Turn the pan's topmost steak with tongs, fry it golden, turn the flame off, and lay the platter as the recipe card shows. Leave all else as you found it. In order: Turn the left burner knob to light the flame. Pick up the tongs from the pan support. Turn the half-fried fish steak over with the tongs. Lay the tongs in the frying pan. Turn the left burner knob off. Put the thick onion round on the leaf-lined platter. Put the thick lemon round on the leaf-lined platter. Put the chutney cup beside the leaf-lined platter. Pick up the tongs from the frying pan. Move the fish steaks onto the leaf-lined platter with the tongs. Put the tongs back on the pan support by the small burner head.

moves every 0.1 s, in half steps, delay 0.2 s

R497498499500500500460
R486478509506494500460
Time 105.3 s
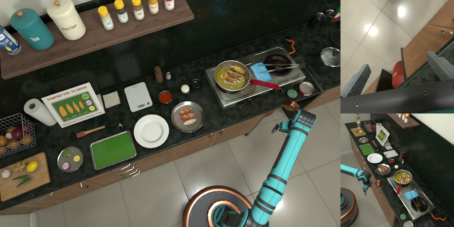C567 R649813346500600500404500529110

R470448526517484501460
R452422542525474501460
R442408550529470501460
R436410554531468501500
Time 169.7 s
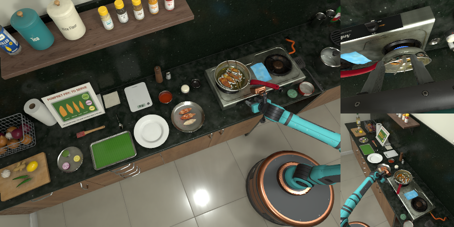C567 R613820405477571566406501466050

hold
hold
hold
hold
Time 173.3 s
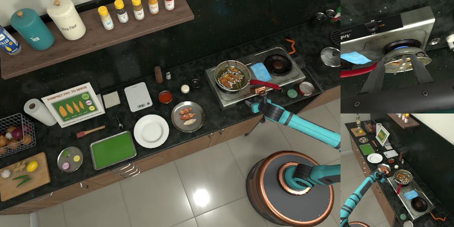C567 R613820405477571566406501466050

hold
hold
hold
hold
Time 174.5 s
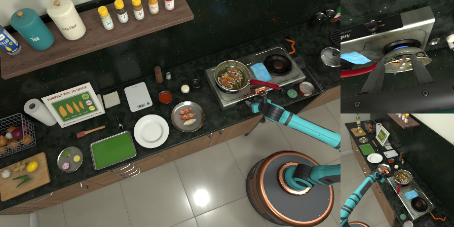C567 R613820405477571566406501466050

hold
hold
hold
hold
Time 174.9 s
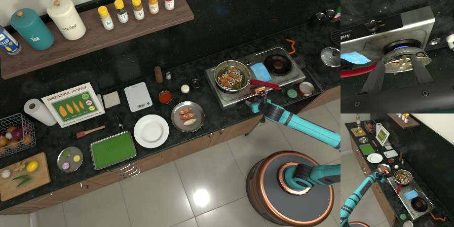C567 R613820405477571566406501466050

hold
hold
hold
hold
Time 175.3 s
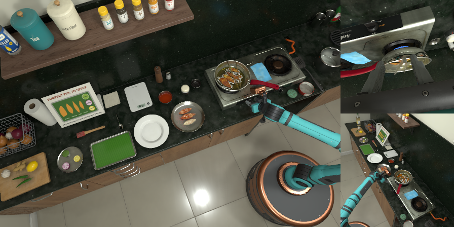C567 R613820405477571566406501466050

hold
hold
hold
hold
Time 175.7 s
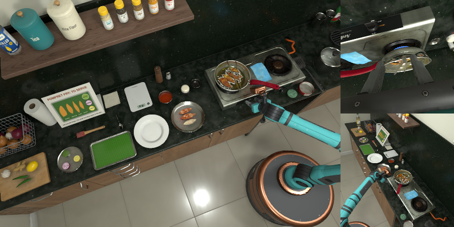C567 R613820405477571566406501466050

hold
hold
hold
hold
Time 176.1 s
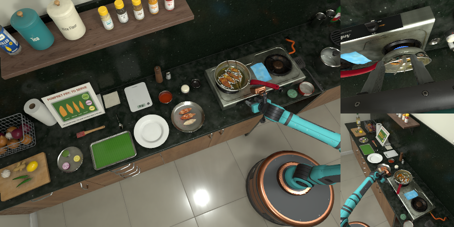C567 R613820405477571566406501466050

hold
hold
hold
hold
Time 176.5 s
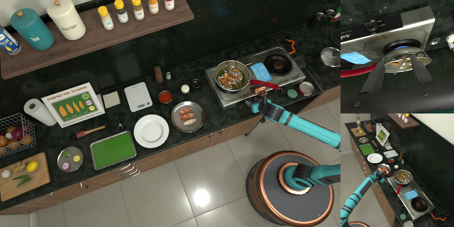C567 R613820405477571566406501466050

hold
hold
hold
hold
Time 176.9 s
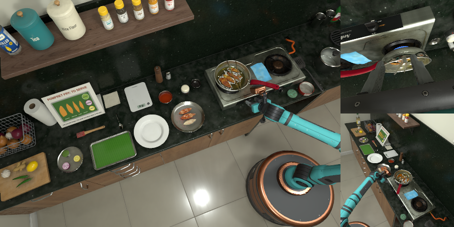C567 R613820405477571566406501466050

hold
hold
hold
hold
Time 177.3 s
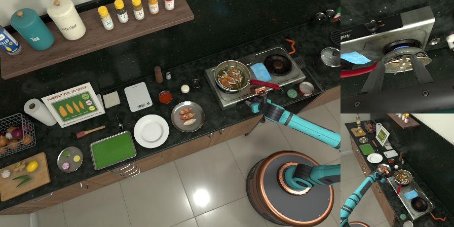C567 R613820405477571566406501466050

hold
hold
hold
hold
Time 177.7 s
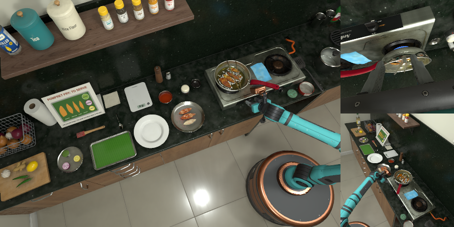C567 R613820405477571566406501466050

hold
hold
hold
hold
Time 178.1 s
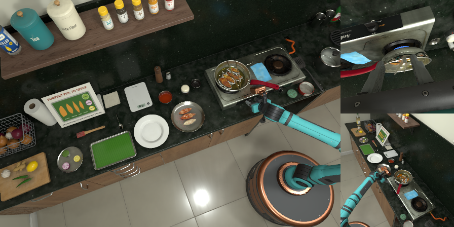C567 R613820405477571566406501466050

hold
hold
hold
hold
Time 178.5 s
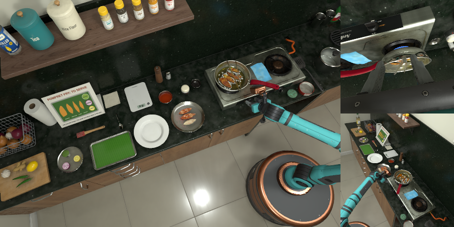C567 R613820405477571566406501466050

hold
hold
hold
hold
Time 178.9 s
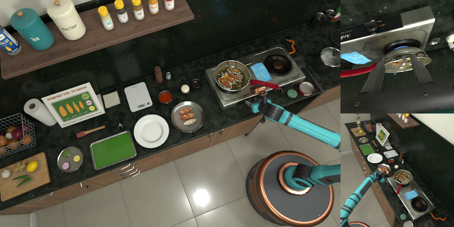C567 R613820405477571566406501466050

hold
hold
hold
hold
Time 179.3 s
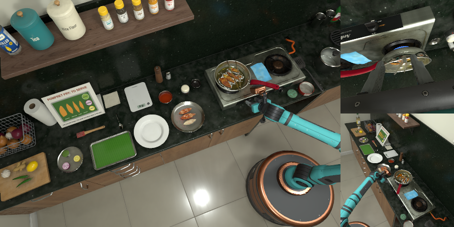C567 R613820405477571566406501466050

hold
hold
hold
hold
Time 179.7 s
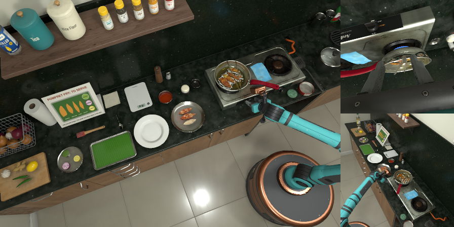C567 R613820405477571566406501466050

hold
hold
hold
hold
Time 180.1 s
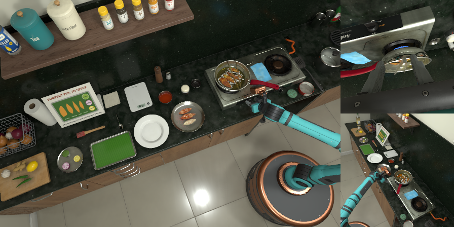C567 R613820405477571566406501466050

hold
hold
hold
hold
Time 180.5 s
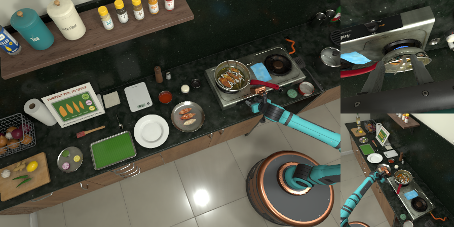C567 R613820405477571566406501466050

hold
hold
hold
hold
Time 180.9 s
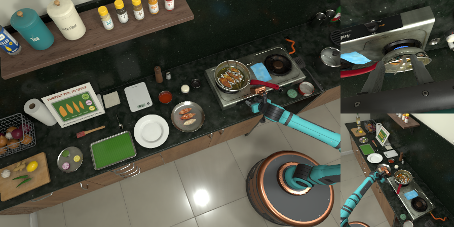C567 R613820405477571566406501466050

hold
hold
hold
hold
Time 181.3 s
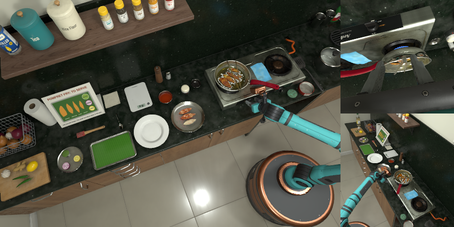C567 R613820405477571566406501466050

hold
hold
hold
hold
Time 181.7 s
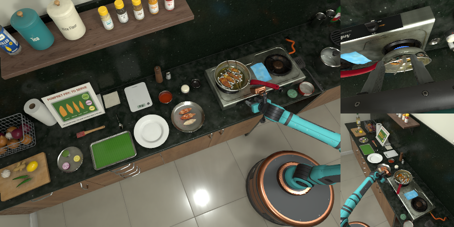C567 R613820405477571566406501466050

hold
hold
hold
hold
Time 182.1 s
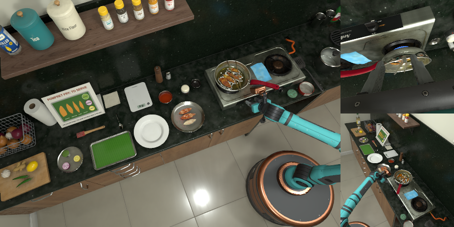C567 R613820405477571566406501466050

hold
hold
hold
hold
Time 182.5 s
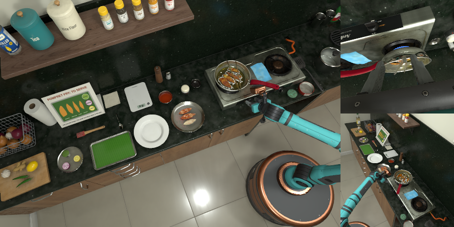C567 R613820405477571566406501466050

hold
hold
hold
hold
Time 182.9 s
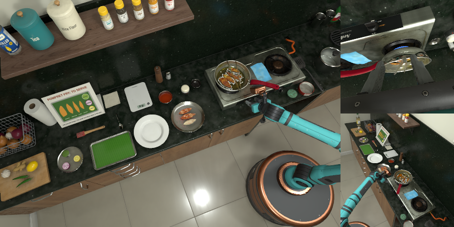C567 R613820405477571566406501466050

hold
hold
hold
hold
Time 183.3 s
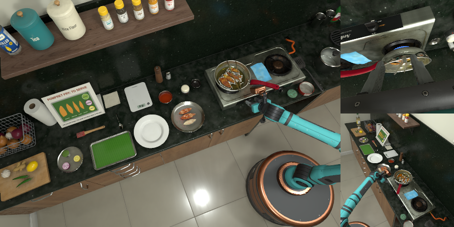C567 R613820405477571566406501466050

hold
hold
hold
hold
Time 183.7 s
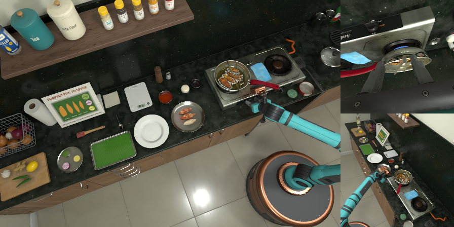C567 R613820405477571566406501466050

hold
hold
hold
hold
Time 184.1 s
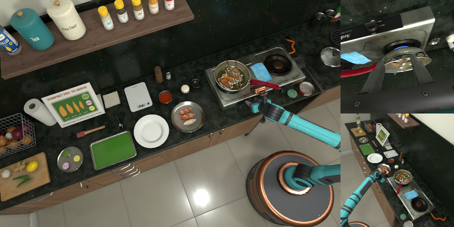C567 R613820405477571566406501466050

hold
hold
hold
hold
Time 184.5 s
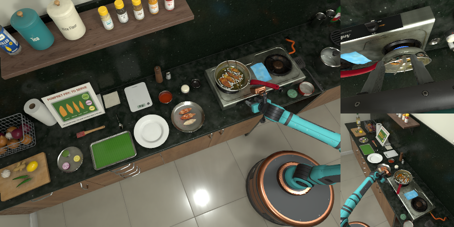C567 R613820405477571566406501466050

hold
hold
hold
hold
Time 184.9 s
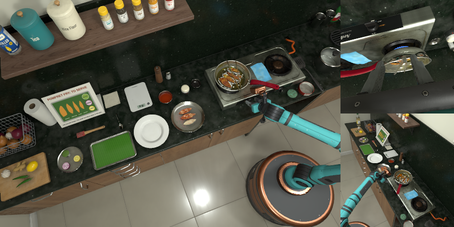C567 R613820405477571566406501466050

hold
hold
hold
hold
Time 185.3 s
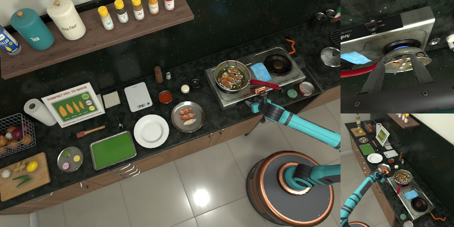C567 R613820405477571566406501466050

hold
hold
hold
hold
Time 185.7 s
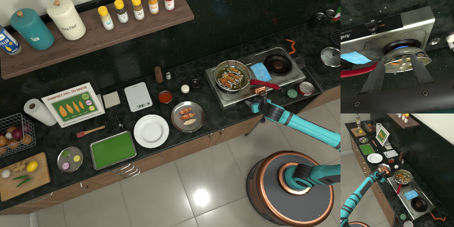C567 R613820405477571566406501466050

hold
hold
hold
hold
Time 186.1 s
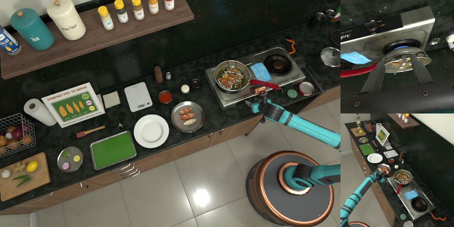C567 R613820405477571566406501466050

hold
hold
hold
hold
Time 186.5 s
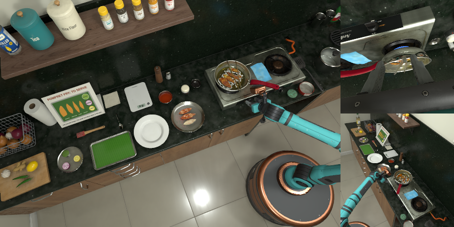C567 R613820405477571566406501466050

hold
hold
hold
hold
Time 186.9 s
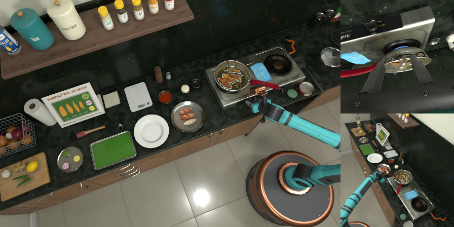C567 R613820405477571566406501466050

hold
hold
hold
hold
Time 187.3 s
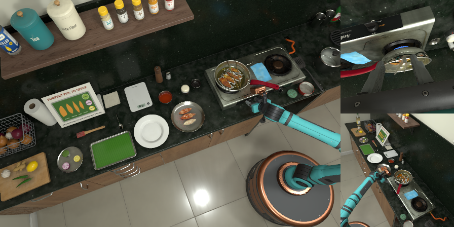C567 R613820405477571566406501466050

hold
hold
hold
hold
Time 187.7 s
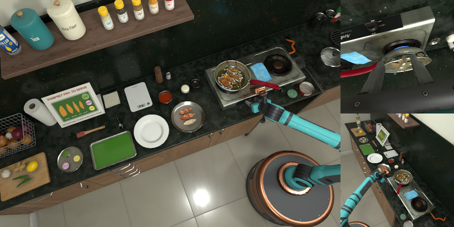C567 R613820405477571566406501466050

hold
hold
hold
hold
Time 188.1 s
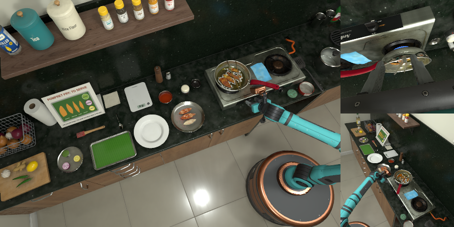C567 R613820405477571566406501466050

hold
hold
hold
hold
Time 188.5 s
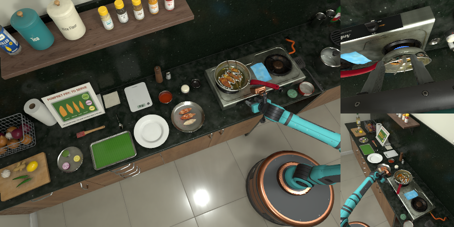C567 R613820405477571566406501466050

hold
hold
hold
hold
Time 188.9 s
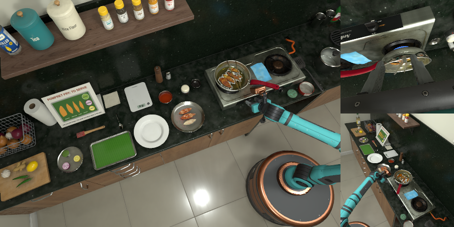C567 R613820405477571566406501466050

hold
hold
hold
hold
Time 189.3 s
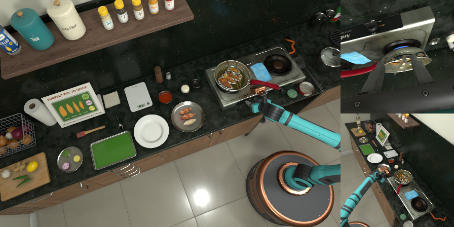C567 R613820405477571566406501466050

hold
hold
hold
hold
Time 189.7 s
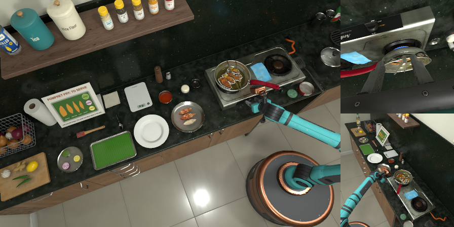C567 R613820405477571566406501466050

hold
hold
hold
hold
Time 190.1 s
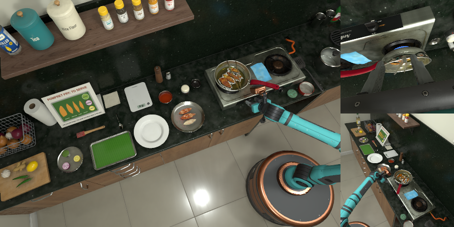C567 R613820405477571566406501466050

hold
hold
hold
hold
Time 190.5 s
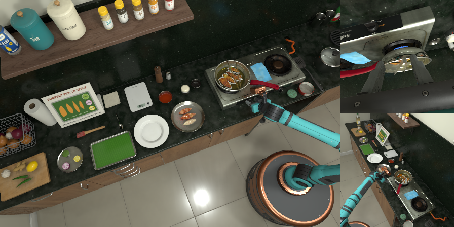C567 R613820405477571566406501466050

hold
hold
hold
hold
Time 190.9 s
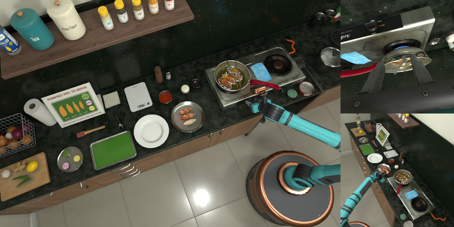C567 R613820405477571566406501466050

hold
hold
hold
hold
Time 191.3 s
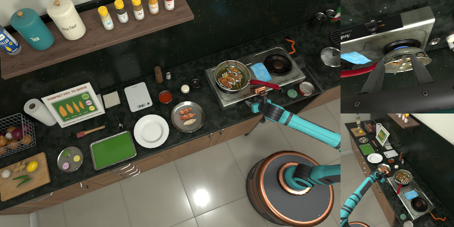C567 R613820405477571566406501466050

hold
hold
hold
hold
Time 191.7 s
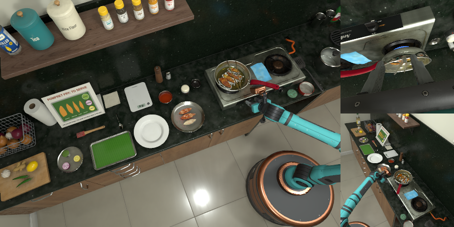C567 R613820405477571566406501466050

hold
hold
hold
hold
